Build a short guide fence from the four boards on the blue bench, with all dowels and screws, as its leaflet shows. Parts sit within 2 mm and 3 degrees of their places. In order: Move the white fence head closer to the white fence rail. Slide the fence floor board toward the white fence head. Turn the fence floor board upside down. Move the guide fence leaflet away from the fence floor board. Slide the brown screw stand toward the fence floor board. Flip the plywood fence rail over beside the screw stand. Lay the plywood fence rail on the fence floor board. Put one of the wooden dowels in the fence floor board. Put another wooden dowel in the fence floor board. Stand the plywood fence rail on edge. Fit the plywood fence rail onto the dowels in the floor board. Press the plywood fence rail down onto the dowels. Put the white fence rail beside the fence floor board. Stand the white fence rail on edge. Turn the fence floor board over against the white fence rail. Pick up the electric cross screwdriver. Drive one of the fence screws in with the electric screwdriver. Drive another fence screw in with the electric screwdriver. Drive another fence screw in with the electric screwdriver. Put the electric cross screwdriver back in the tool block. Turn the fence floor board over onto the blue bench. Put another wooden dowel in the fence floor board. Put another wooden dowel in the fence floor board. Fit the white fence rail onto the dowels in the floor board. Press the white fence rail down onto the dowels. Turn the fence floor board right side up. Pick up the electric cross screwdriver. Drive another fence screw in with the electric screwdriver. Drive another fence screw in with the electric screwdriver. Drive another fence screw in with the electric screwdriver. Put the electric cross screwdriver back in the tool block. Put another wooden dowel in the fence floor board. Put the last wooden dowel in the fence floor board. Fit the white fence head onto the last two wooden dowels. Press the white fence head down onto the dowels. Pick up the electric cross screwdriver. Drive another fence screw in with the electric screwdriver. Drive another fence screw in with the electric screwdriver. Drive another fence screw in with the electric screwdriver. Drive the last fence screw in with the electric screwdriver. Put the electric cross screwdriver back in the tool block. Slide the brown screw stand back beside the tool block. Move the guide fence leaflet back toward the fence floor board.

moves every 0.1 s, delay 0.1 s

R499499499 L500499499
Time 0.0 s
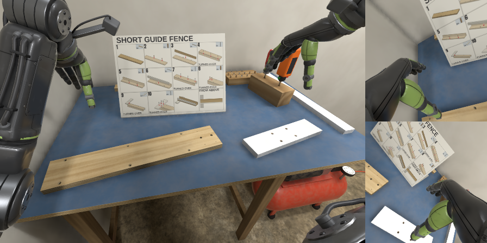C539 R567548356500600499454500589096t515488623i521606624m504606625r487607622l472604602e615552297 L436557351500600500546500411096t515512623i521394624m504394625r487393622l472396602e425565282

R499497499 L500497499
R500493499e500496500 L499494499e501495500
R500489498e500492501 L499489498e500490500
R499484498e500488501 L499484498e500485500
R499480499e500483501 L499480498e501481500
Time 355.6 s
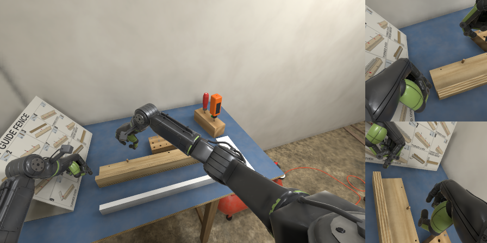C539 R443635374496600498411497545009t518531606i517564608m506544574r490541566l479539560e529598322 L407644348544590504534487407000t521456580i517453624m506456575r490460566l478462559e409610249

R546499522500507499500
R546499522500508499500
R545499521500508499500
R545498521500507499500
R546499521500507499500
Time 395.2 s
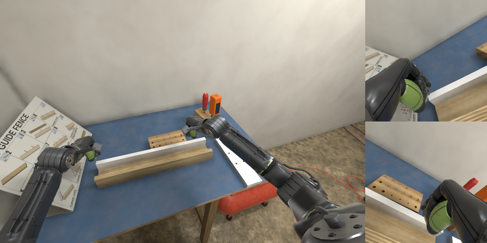C539 R505635392476595518470475592000t521544580i517547624m506543574r490540566l478539560e578608308 L412633363509595528530524408000t521456580i517450625m506456575r490460566l478462559e413610252

hold
hold
R486515494i500501500 L514515502
R475529490 L526530506
R480527492 L520527504
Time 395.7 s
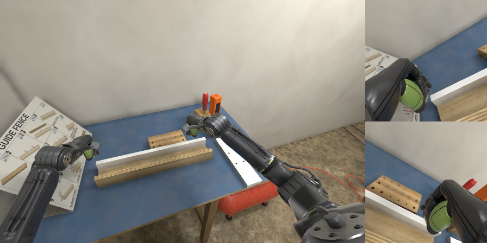C539 R504636392476595518470476592000t521544580i518547624m506543574r490540566l478539560e577609308 L413634364509596528530524408000t521456580i517452625m506456575r490460566l478462559e414611253

R493515497 L507514501
R498508498i499502501 L501508498
R500507498 L500508498
R500507499 L499508498
R499508499 L500508499
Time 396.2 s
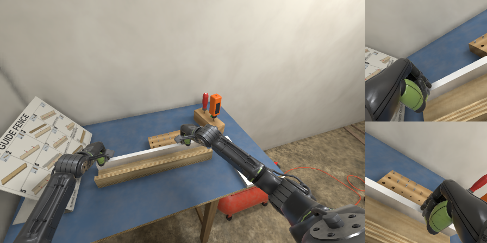C539 R499646390476596517470476592000t521544580i517547624m506543574r490540566l478539560e573613306 L418644365510596528530524408000t521456580i517452625m506456575r490460566l478462559e418613253

R499508499 L500510498i500501500
R499512499 L500514498
R499515499 L500517499
R499518499 L499520499
R499519498i500502501 L500520498i500499500
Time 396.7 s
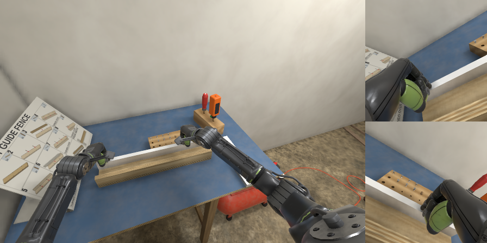C539 R498647392475595519470473592000t521544580i517546624m506543574r490540566l478539560e571614307 L417645367509595530530527408000t521456580i517453624m506456575r490460566l478462559e419613255

hold
R499519499i500502501 Li499498501
hold
Ri499503501
Li499497501
Ri499503501
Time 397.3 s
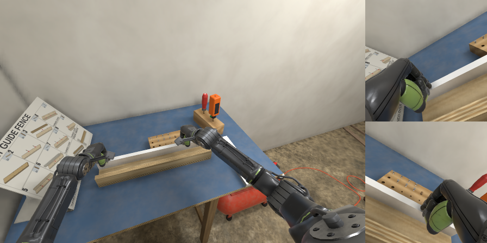C539 R498647393475595520470472591000t521544580i517547624m506543574r490540566l478539560e571614308 L417645368509595531530527408000t521456580i517453624m506456575r490460566l478462559e418613256

hold
L500521499
R499522499i499503501 L500524499
R499525499 L500527498e500502498
R500528499 L500530498
R499531499 L500532498
R499532499 L500533498
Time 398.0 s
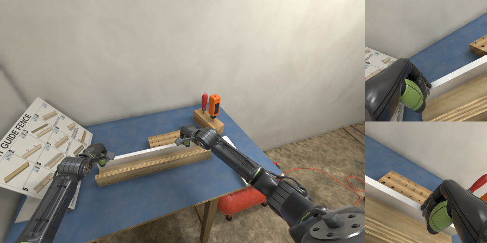C538 R498647393474594521470471591000t521544580i517548624m506543574r490540566l478539560e570615309 L417645369509594532529528409000t521456580i517452625m506456575r490460566l478462559e418613257

hold
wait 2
L500533498
Ri499504501
hold
hold
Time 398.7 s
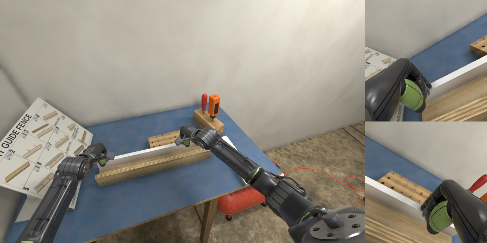C538 R497647395474594522470471591000t521544580i517547624m506543574r490540566l478539560e569615310 L417645370509594533529529409000t521456580i517453624m506456575r490460566l478462559e417613258

R500527498 L500529498
R500523498i499504501 L500524497
R500516498i499504501 L500518498
R500509498 L500511498
R500502498 L500504497i499497501
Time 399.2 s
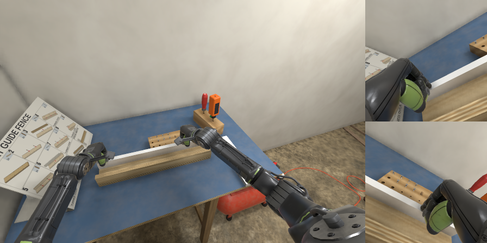C538 R498647393475595520470472591000t521544580i517547624m506543574r490540566l478539560e570614308 L417645368509595531530527408000t521456580i517453624m506456575r490460566l478462559e418613256

R502494498 L498496496
R509481500i499505501 L491483495
R515468502i499504501 L485470493i500499500
R517467501i500501501e516484508 L484468492i500501500
R514476501 L486476493i500502499
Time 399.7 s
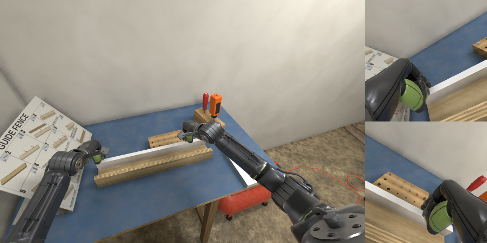C539 R501642391476596517470476592000t521544580i517548624m506543574r490540566l478539560e575611307 L416640364509596528530524408000t521456580i517450625m506456575r490460566l478462559e415611252

R507487501 L492487496
hold
hold
Ri500499500
R500499498
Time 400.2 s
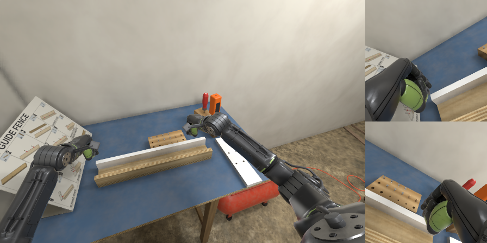C539 R506634392476595517470476592000t521544580i517548625m506543574r490540566l478539560e579607309 L411632363510596528530524408000t521456580i517452624m506456575r490460566l478462559e412609252

Re490510496
Re479520491
R499499499e473523489
Re470522489
Re468520489
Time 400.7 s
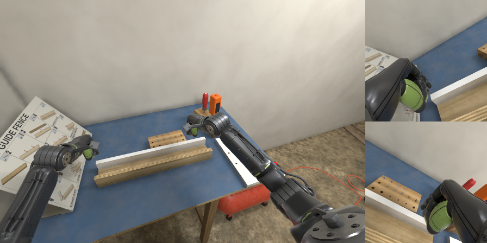C539 R506634392476595517470476592000t521544580i517548624m506543574r490540566l478539560e572614305 L411632363510596528530524408000t521456580i517452624m506456575r490460566l478462559e412609252

Re466518489
Re464515490
Re464512491
Re474507494
hold
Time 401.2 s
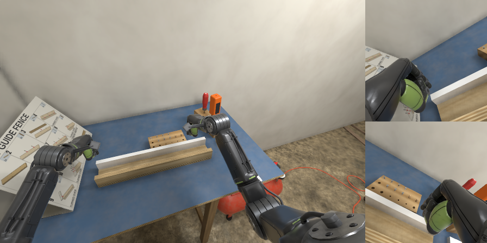C539 R506634392476595517470476592000t521544580i517548624m506543574r490540566l478539560e555623299 L411632363510596528530524408000t521456580i517452624m506456575r490460566l478462559e412610252

hold
hold
B500500504
B500500517
B500500534
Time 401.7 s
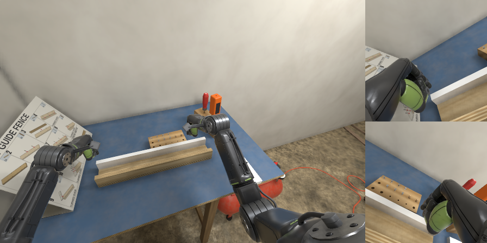C539 R506634392476596517470476592000t521544580i517548624m506543574r490540566l478539560e552624298 L411632363510596528530524408000t521456580i517452624m506456575r490460566l478462559e412610252

B500500544
L498499498 B500500542
B500500529
hold
hold
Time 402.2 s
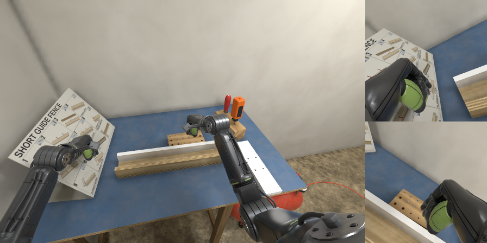C539 R506634392476596517470476592000t521544580i517548624m506543574r490540566l478539560e552624298 L411632363510596528530524408000t521456580i517452624m506456575r490460566l478462559e412610252

hold
hold
hold
hold
R512499498500501501500 L502504499501501499500
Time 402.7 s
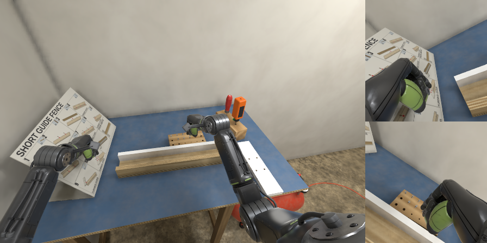C539 R506634392476596517470476592000t521544580i517548624m506543574r490540566l478539560e552624298 L411632363510596528530524408000t521456580i517452624m506456575r490460566l478462559e412610252

R525499497500501503500 L505509500501503498500
R537500496500502504500 L507512500501504497500
R544500495500503504500 L507511501502504497500
R548500496500503505500 L506512501502503497500
R548501496500503505500 L505511501502503497500
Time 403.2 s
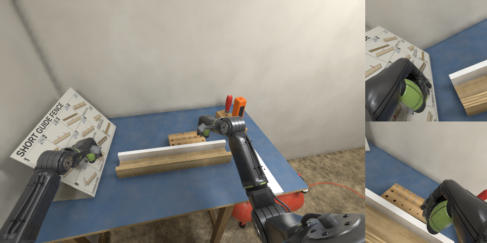C539 R520634391472594518474474593000t521544580i517548624m506543574r490540566l478539560e561625294 L413637364514595529526525407000t521456580i517452624m506456575r490460566l478462559e413611251

R547501496500503505500 L505511500502504497500
R546501495499502505500 L505511500501504497500
R546503496499502505500 L505512501501503497500
R544508496500503504500e514499490 L505511501502503497500
R534522497500502503500 L506512500502504497500
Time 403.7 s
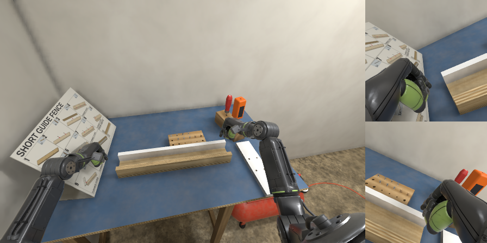C539 R546636390464591519481473594000t521544580i517548624m506543574r490540566l478539560e575624288 L417644365522593530521526406000t521456580i517452624m506456575r490460566l478462559e414611252

R522534497500501501500 L505512500502504497500
R513532498 L505511501501503497500
R507524498 L505510501501503497500
R503512499 L503505500
R500503499
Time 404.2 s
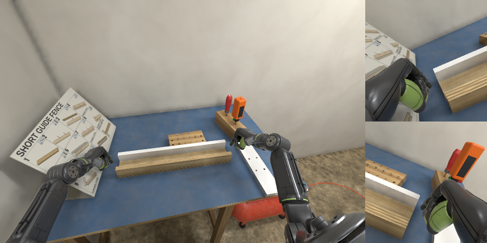C539 R558650389462590520484472595000t521544580i517548624m506543574r490540566l478539560e576625284 L420651366529591531516527405000t521456580i517452624m506456575r490460566l478462559e415612253

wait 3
L500499499
hold
R499498500
hold
hold
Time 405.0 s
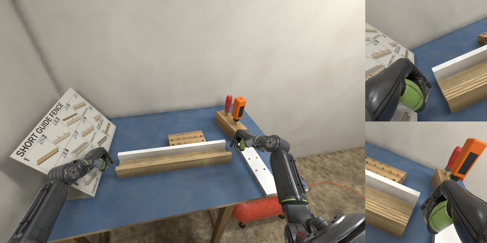C539 R558651389462590520484472595000t521544580i517548624m506543574r490540566l478539560e576625284 L420651366529591531516527405000t521456580i517452624m506456575r490460566l478462559e415612253

hold
R498509497 L503508500
R496519496 L507516500
R494522496500499500500 L510517500
R493517497 L510512500
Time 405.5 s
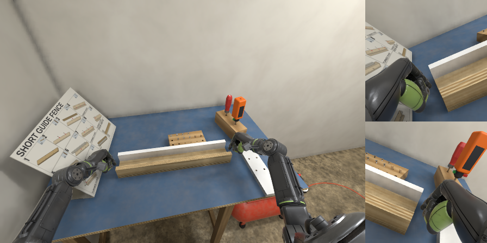C539 R556657389462590520484473595000t521544580i517548624m506543574r490540566l478539560e575626283 L422656367529590531516527405000t521456580i517452624m506456575r490460566l478462559e417612253

R492509497 L509506500
R490502497 L509501499
R489498497 L510499500i499497501
R488498497 L512499500
R487498497 L513499501
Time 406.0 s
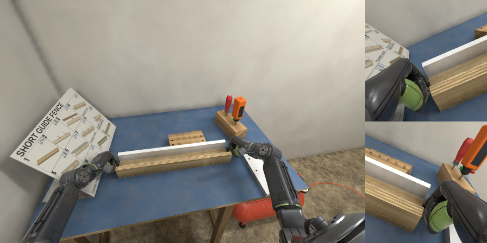C539 R554661388463591520484472595000t521544580i517548625m506543574r490540566l478539560e573627282 L425658367528591531517527405000t521456580i517452624m506456575r490460566l478462559e420613254

L513499501
L513499501501501498500i500498501
hold
Li500499500
R488498497 L513498501i500502499
